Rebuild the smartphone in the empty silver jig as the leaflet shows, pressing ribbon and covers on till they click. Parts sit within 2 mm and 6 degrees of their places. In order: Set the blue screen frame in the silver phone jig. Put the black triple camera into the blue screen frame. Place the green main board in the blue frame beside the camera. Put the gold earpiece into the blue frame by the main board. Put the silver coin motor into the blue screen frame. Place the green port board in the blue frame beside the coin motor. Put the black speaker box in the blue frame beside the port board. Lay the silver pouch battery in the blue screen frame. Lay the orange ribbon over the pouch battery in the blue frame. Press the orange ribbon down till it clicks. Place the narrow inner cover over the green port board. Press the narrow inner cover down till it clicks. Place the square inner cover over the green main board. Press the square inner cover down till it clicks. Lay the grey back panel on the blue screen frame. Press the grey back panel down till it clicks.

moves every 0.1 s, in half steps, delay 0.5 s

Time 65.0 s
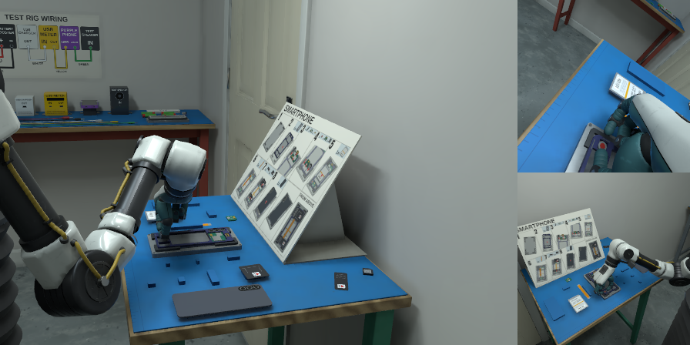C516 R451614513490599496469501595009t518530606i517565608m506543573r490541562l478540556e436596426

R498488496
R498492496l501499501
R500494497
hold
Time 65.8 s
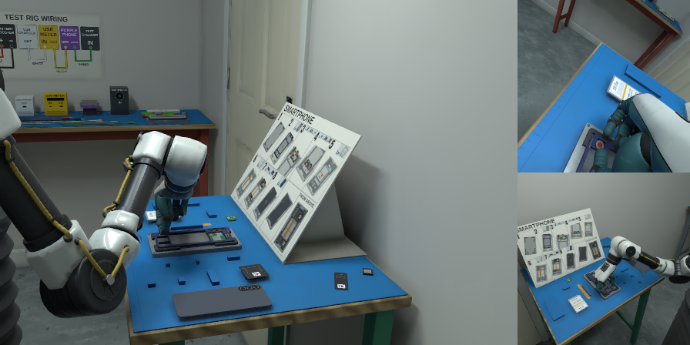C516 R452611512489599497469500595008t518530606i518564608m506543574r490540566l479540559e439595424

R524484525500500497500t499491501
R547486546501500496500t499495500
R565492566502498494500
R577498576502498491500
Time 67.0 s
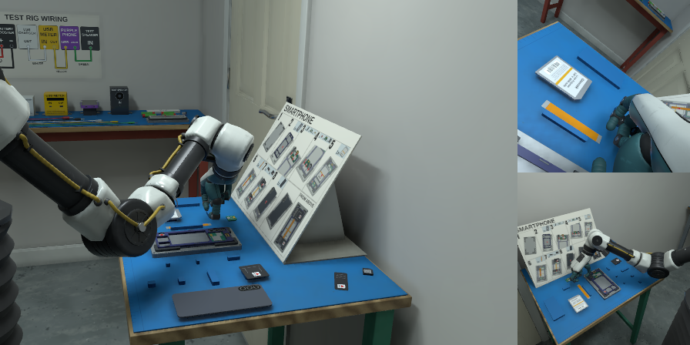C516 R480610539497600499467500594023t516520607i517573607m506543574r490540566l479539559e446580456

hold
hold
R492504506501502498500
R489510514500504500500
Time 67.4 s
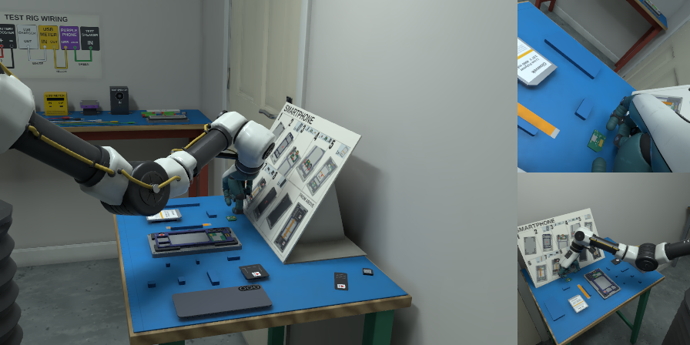C516 R489611548499600499467500594023t516520607i517573607m506543574r490540566l479539559e448569467

R488520511500504500500
R492526506501504498500
R494524501
R497512500
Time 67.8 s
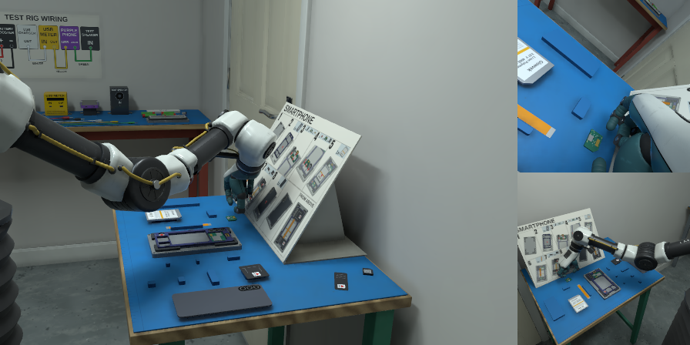C516 R489611549500600500467500594023t516520607i517573607m506543574r490540566l479539559e448569467

R498504499
R496500499
hold
hold
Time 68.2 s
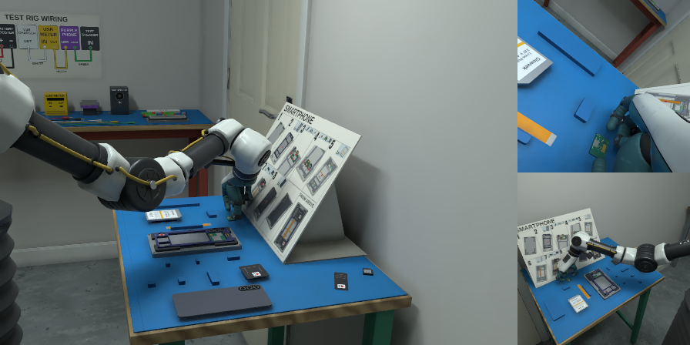C516 R488617551500600500469500595023t516520607i517573607m506543574r490540566l479539559e446570468

hold
hold
Rt501505500i501495501
hold
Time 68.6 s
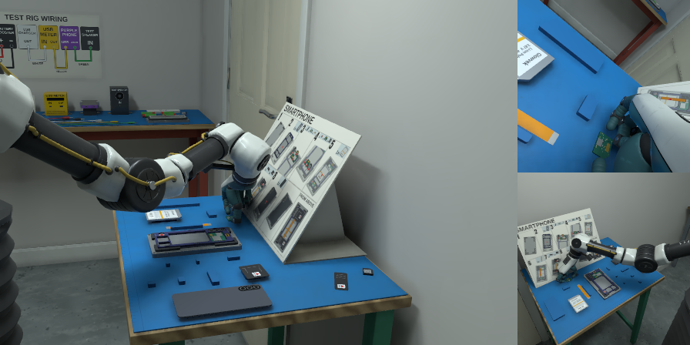C516 R488618551500600500470500595023t516520607i517573607m506543574r490540566l479539559e446570469

Ri501495500
Rt500502500i500495500
Rt500502500i500495500
Rt500502500i500495500
Rt500499499i500499499
Rt500502498i501497498m500500499r500500499l500500499
Rt500505498i501495497m500500497r500500497l500500497
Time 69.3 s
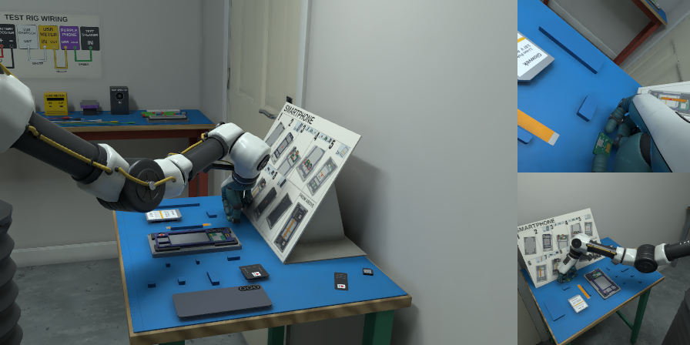C516 R488618551500600500470500595016t517525607i518568608m506543574r490540566l479539559e446570469

Ri501494497
Rt501506498i501492497m500500497r500500497l501500497
Rm500500497r500500497
Rm500500497l501501498
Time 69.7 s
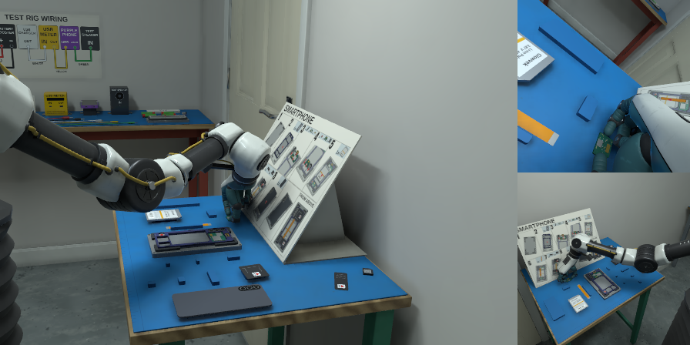C516 R488618551500600500470500595014t517525607i517565608m506543574r490540566l479539559e446570469

Rt500506497m500500497r500500497l500500498
hold
R498496499m500500497r500501497l500500498
R498490499
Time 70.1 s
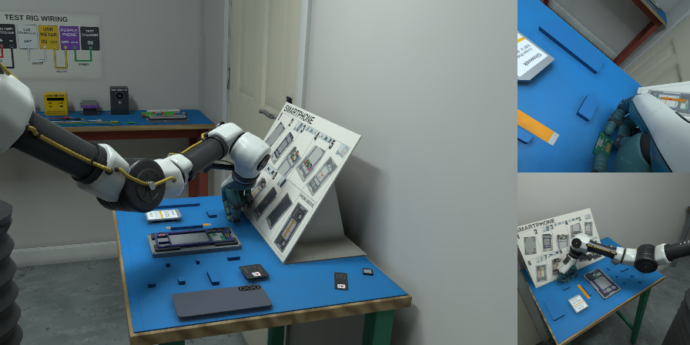C516 R488618551500600500470500595014t517526607i517565608m506543570r490540562l479540556e446570469

R495482496m500500497r500501498l500501498
R489464488499500502500
R479450475m500501498r500501499l500501499
R461454453499500504500
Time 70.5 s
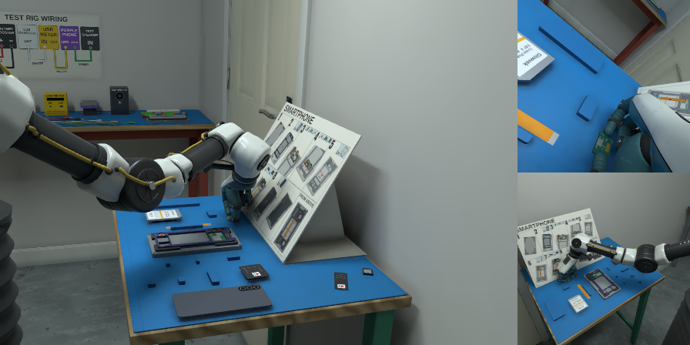C516 R488618551500600500470500595014t518526607i517566608m506543567r490540559l479540553e446570469

R445470432499498507500
R435482421498498509500t499506497m500501500r499501499
R429490413497498510500
R426496411496498512500
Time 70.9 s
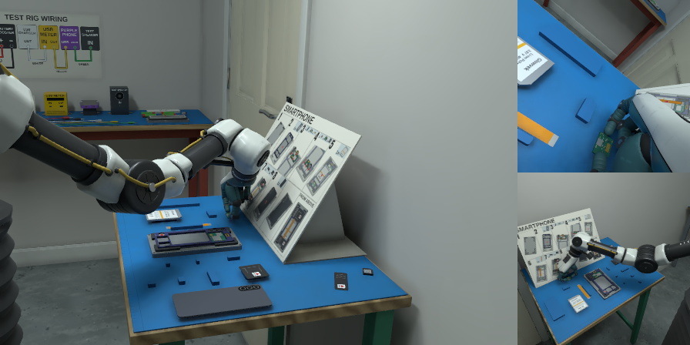C516 R487613549500600500470500595014t518526607i517566608m506543563r490541557l478541551e446572466

R426500411496498512500
R429502413496498512500
R432504416495500509500
R445508434496500507500
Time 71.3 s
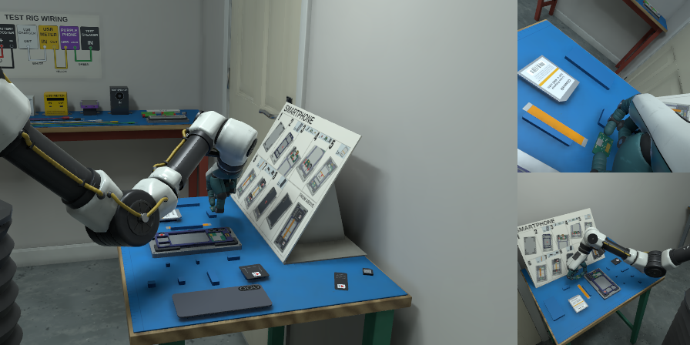C516 R475607535496600499469499595014t517526607i517566608m506545563r490542556l478541551e445585448

R463510460
R482510480
R492508494
R497504500499500502500
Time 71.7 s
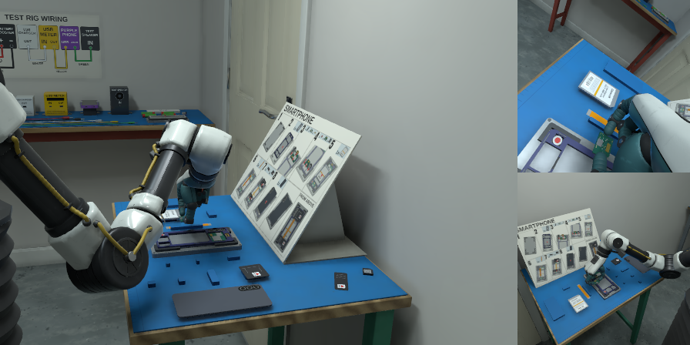C516 R459607516489599497468500595014t517526607i517566608m506545563r490543556l478541551e445591426

hold
hold
R496500499
R494502498
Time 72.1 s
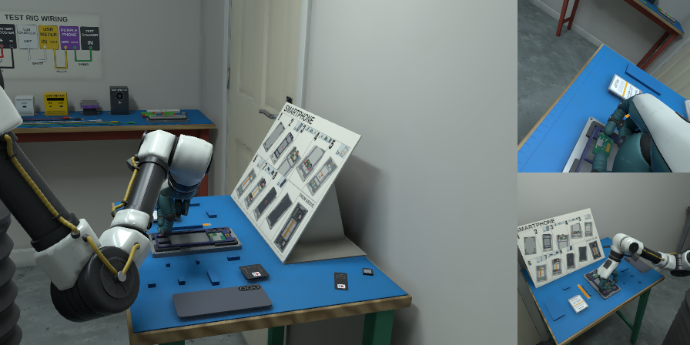C516 R453610508486599496468500595014t517526607i517566608m506545563r490543556l478541551e444592418

R494504498
R496506499502502501500
R497508500
R498508499500500500500
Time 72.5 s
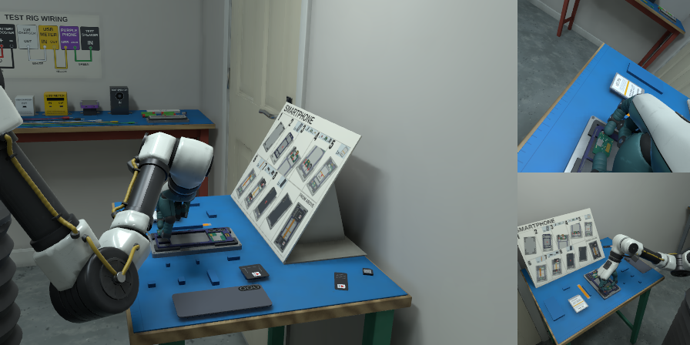C516 R453610508486599495468500595014t517526607i517566608m506545563r490543556l478541551e444592419

R500504497
R500500497
R500500500
R500500503
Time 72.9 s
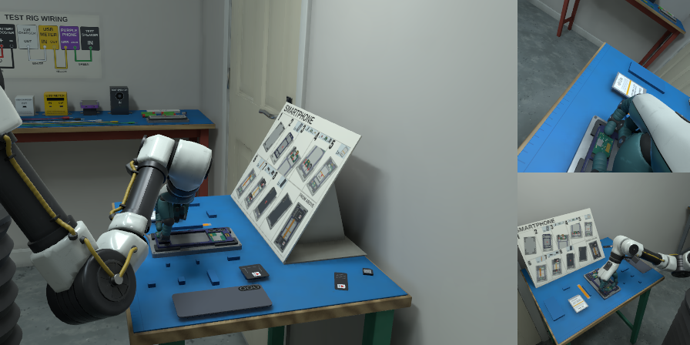C516 R452612508485599496469499595014t517526607i517566608m506545563r490543556l478541551e443593417

R500500503
R502498501501500496500
hold
R498498499
